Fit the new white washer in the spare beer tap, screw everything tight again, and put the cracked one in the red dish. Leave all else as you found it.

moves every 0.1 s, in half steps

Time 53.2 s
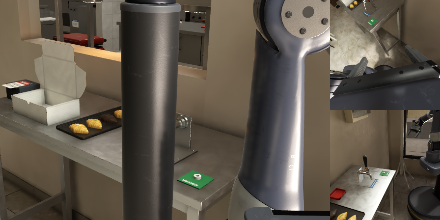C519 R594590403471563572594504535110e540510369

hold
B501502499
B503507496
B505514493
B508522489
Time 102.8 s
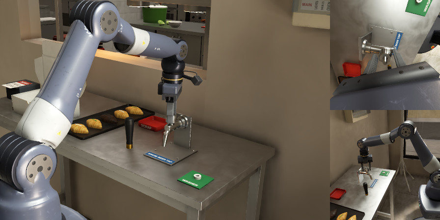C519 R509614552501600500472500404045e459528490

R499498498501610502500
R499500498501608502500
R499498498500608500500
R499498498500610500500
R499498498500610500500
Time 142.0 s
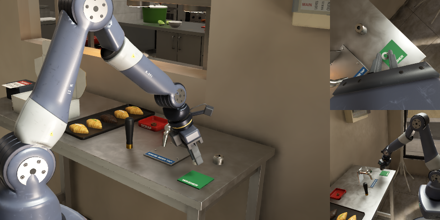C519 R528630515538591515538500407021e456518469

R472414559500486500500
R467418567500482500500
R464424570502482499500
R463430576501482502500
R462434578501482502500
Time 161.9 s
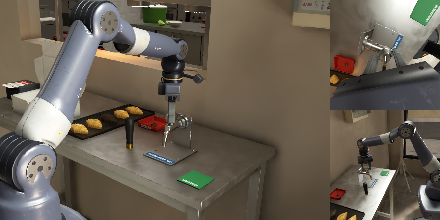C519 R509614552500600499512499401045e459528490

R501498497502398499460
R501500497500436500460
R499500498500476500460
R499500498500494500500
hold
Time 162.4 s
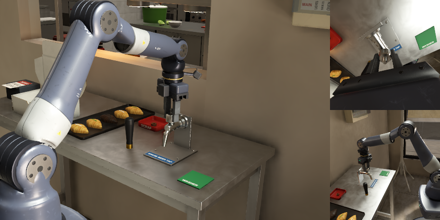C519 R509614552500600500559500419034e459528490

hold
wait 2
R499500498500546500500
R499500498500592500500
R499500498500608500500
R499500498501610502500
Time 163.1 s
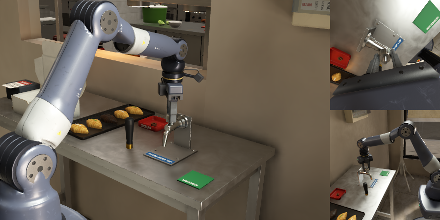C519 R509614552500600500509500400034e459528490

R499500498501610502500
R499500498499608503500
R499500498501610502500
R499500498500610500500
R499500498498608501500
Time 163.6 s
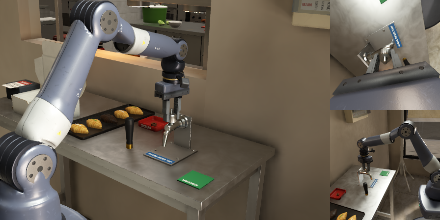C519 R509614552500600500419500442034e459528490

R499500498501610502500
R499500498501608502500
R499500498499608503500
R500500500499610503500
R500500500501612502500
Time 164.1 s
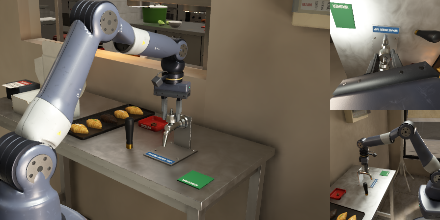C519 R509614552500600500409500540034e459528490

R500500500501610502500
R500500500501608502500
R502500499501608502500
R502500499501610502500
R502500499500610500500
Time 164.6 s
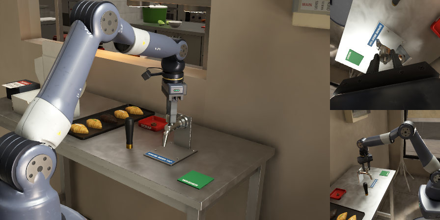C519 R509614552500600500488500599034e459529490

R501500497500610500500
R501500497500610500500
R501500497500610500500
R501500497500608500500
R501500497500608500500
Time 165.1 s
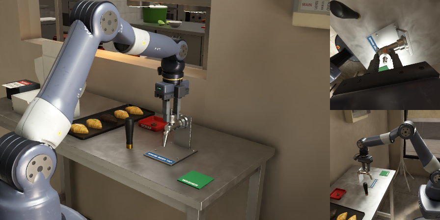C519 R509614552500600500579500561034e459528490

R501500497500610500500
R501500497500610500500
R501500497500608500500
R501500497501602502500
R501500497501564502500
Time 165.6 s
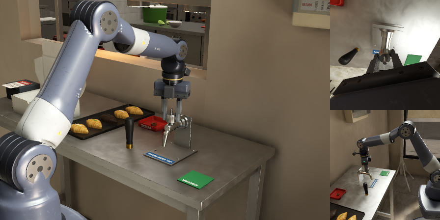C519 R509614552500600500594500465034e459528490

R501500497500522500500
hold
hold
R499500498500498500511
R499500498500490500500
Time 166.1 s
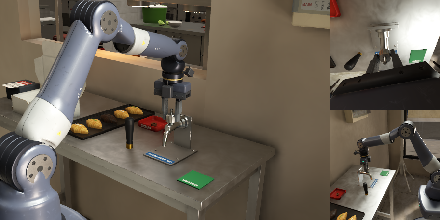C519 R509615552500600500590500457039e459528490

R501500497500452500500
R499498498500412500500
R499498498500394500500
R499498498500392500500
R499498498500392500500
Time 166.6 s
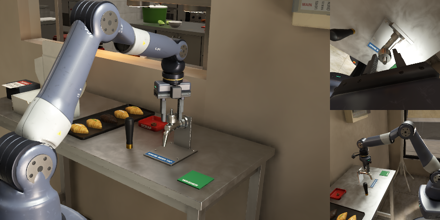C519 R509615552500600500592500540045e459528490

R499498498502392499500
R499498498502390499500
R499498498500390500500
R499498498500392500500
R499500498500392500500
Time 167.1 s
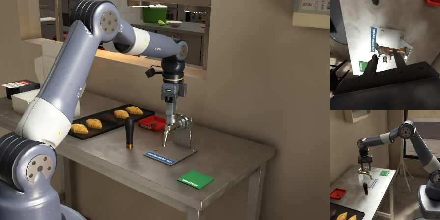C519 R509614552500600500513500599045e459528490

R501498497500392500500
R501498497500392500500
R499498498502392499500
R499500498502392499500
R499500498499394498500
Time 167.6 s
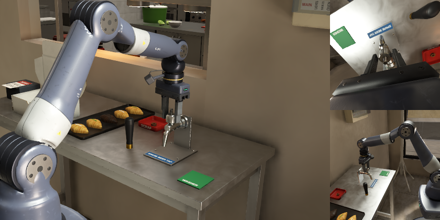C519 R509615552500600500422500563045e459528490

R499500498499392498500
R499498498500390500500
R499498498500392500500
R499498498500392500500
R499498498500390500500
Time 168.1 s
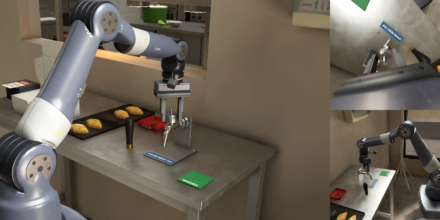C519 R509614552500600500406500465045e459528490

R501498497502392499500
R501498497502392499500
R499498498500392500500
R499500498500390500500
R499500498502392499500
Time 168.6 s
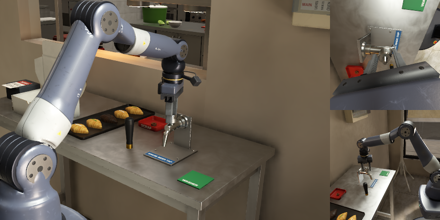C519 R509615552500600500482500402045e459529490

R499498498502394499500
R499498498501392497500
R500498500499398498460
R499498498500436500460
R499500498500474500460
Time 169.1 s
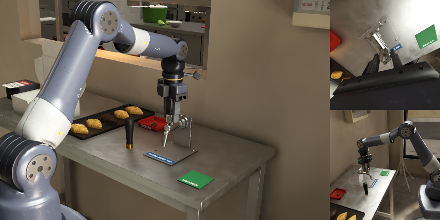C519 R509614552500600500558500418035e459528490

R499500498500494500500
hold
hold
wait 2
R499500498500546500500
R499500498500592500500
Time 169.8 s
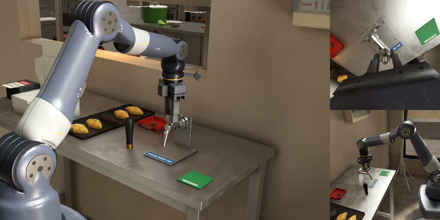C519 R509614552500600500538500408034e459528490

R499500498501606502500
R499500498501610502500
R499500498500610500500
R499500498500610500500
R499500498500610500500
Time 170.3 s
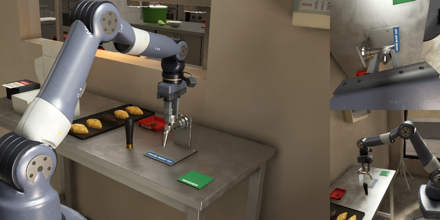C519 R509615552500600500440500420034e459528490

R499500498501610502500
R499500498501608502500
R499500498500610500500
R499500498500608500500
R499500498501610502500
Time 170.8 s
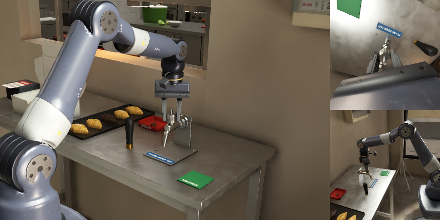C519 R509615552500600500401500510034e459528490

R499500498501608502500
R499500498501608502500
R499500498501610502500
R499500498501610502500
R499500498501610502500
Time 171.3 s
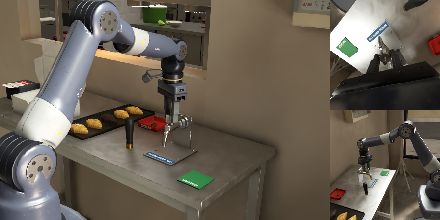C519 R509615552501600500458501591034e459528490

R499500498501608502500
R499500498501608502500
R499500498501608502500
R499500498501610502500
R499500498501612502500
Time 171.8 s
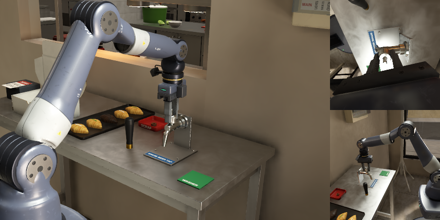C519 R509615552500600499557500582034e459529490

R499500498501610502500
R499500498500608500500
R499500498500608500500
R499500498500610500500
R499500498500610500500
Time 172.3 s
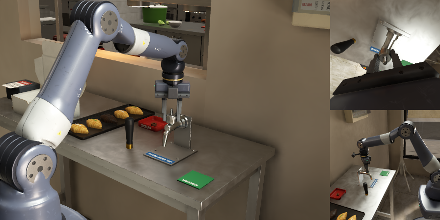C519 R509615552500600500600500493034e459528490

R499500498500602500500
R499500498500564500500
hold
hold
hold
R499500498500498500511
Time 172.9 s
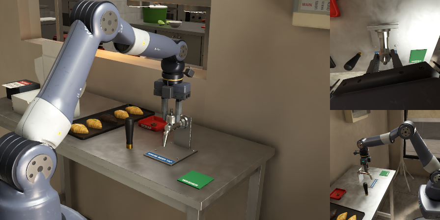C519 R509615552500600500590500456034e459528490

R499500498500490500500
R499498498500458500500
R501498497500426500500
R501498497500410500500
R499498498500406500500
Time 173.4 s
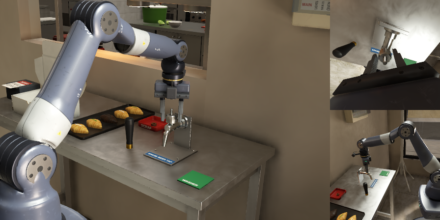C519 R509615552500600500600500503045e459529490

R499498498502406499500
R500498500502408499500
R499498498500406500500
R499500498500408500500
R499500498500406500500
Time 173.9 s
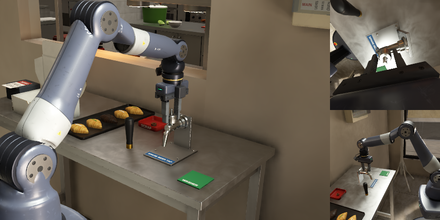C519 R509615552500600500561500579045e459528490

R501498497500408500500
R501498497500408500500
R499498498500414500460
R499498498500444500460
R499498498502478499460
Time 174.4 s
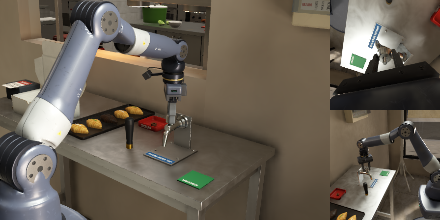C519 R509615552500600500489500599035e459529490

R499500498502494499465
hold
hold
hold
hold
R499500498500538500500
